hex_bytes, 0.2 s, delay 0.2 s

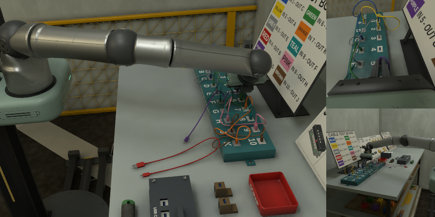R 220 595 1011, -6 71 70, 100 0 8, 6. Camera 656, -3 55 83, 100 5 0

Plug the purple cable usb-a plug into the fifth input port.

7D87F581F7F87D8815F57
